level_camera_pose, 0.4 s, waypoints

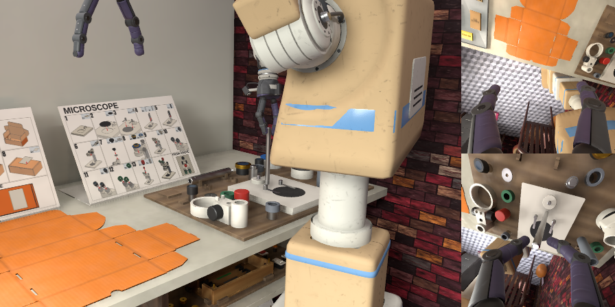R 116 252 1319, 2 97 -25, 59 19 79, 28, tips 0 -22 146, 0 22 147. L -206 13 805, 0 100 0, 48 0 88, 126, tips 0 75 146, 0 -74 147. Base. Camera 452, 0 24 97, 100 -1 0
R529563580502597475559519579028t500500500i500500500 L448503451500600500548500588126t500500500i500500500 B500500500

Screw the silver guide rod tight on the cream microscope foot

R529561580501599488520512597029t500499500i500501500
